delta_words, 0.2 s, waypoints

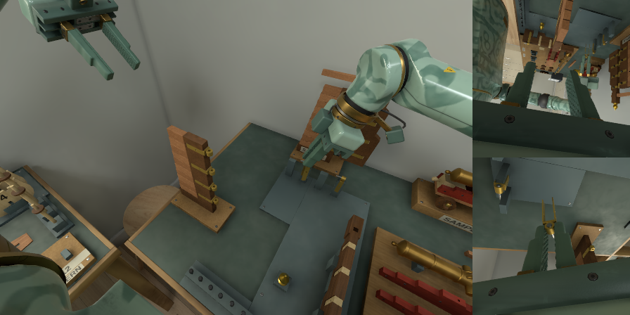R 163 322 314, -31 95 6, -17 1 -99, 10. L -192 128 339, 59 71 -38, 54 0 84, 40. Base. Camera 486, 0 71 70, 100 0 0

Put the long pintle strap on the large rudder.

R right 1 up 2 near 61 tipnear 1 ccw 17 close 10 L right 0 tipaway 0 B500500500
